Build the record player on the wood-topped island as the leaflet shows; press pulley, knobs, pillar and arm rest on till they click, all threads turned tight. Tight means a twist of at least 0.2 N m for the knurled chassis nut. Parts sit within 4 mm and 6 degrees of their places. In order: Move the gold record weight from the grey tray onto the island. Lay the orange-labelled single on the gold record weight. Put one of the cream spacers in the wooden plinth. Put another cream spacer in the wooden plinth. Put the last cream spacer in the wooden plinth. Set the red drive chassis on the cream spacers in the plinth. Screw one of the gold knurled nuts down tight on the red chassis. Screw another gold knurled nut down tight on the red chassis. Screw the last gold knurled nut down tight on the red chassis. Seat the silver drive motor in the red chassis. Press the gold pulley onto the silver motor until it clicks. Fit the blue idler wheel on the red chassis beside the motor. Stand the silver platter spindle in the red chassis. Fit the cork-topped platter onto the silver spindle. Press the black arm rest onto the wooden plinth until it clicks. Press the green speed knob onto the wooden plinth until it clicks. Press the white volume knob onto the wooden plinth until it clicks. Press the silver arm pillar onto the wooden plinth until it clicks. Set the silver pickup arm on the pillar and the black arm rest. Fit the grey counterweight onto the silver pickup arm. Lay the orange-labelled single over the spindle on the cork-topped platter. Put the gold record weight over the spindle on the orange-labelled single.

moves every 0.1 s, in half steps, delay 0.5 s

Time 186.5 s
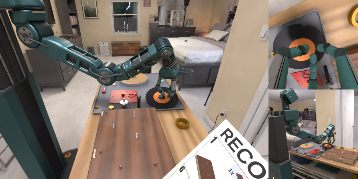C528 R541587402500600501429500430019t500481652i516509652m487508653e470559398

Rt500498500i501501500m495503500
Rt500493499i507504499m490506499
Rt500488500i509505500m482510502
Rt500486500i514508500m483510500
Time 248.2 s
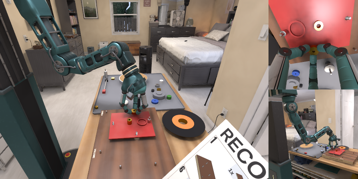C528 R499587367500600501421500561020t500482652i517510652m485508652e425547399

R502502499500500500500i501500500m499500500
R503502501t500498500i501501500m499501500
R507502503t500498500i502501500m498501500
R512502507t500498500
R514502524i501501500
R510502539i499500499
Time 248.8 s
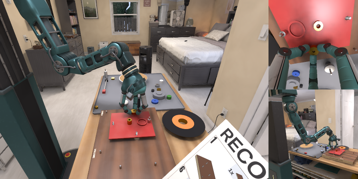C528 R499587367500600500421500562022t500481652i518510652m485509653e425547399

R493500536i496498498
R478500517i494496497
R478500486m498501500
R484500462t500499500i498499500
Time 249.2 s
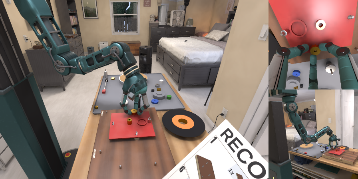C528 R501588368500600500421500561028t500479652i523513653m483510653e426547399

R474500457498500501500
R459502465i500500501
R468502471
R494500473t500506498
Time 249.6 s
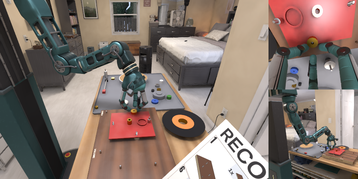C528 R499588373500600500421500561027t500478652i521512651m482510653e424548401

R523498492t500502499m499500499
R542500508
R548500504t500499500
R545500489t500499501
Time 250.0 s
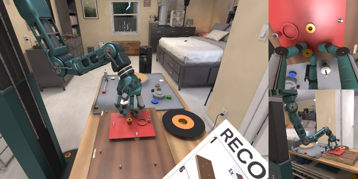C528 R494588366500600500421500561031t500474653i520511652m481511653e421549400

R538500492m504498499
R526500507m504498499
R499498520m502499500
R476498528
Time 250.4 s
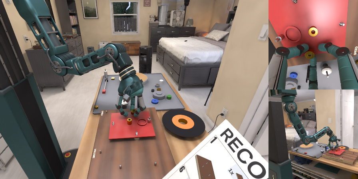C528 R498588365500600500421500561031t500478652i520511652m477513653e424547398

R477500544
R491502554m499500500
R491500540
R480500516i493496498
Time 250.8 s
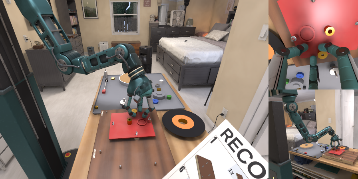C528 R504588364499600500421500561030t500477653i520511652m480512652e430545397

R480502485i497498499
R484502462i499500500
R474500457
R459500467
